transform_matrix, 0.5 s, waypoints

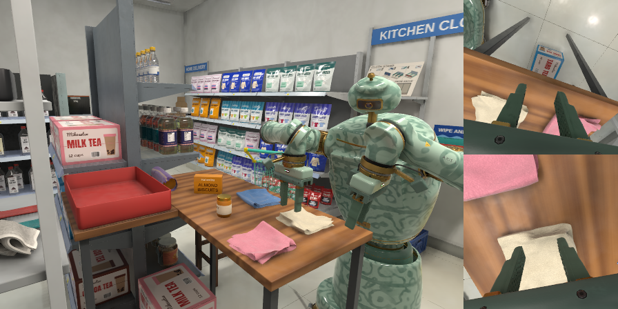R 605 7 65, 0 -1 -100, -2 -100 1, 46. L 611 215 97, 2 -24 -97, 99 14 -2, 40. Base. Camera 1204 545 374, -57 -80 -20, -82 58 2
right matrix: 1.000 -0.021 0.001 0.605 -0.021 -1.000 -0.007 0.007 0.001 0.007 -1.000 0.065; gripper: 0.046
left matrix: -0.135 0.991 0.015 0.611 0.962 0.135 -0.236 0.215 -0.235 -0.017 -0.972 0.097; gripper: 0.040
base: 0.000 0.000 0.000

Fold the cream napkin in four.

right matrix: 1.000 -0.014 0.001 0.606 -0.014 -1.000 -0.007 0.017 0.001 0.007 -1.000 0.040; gripper: 0.056
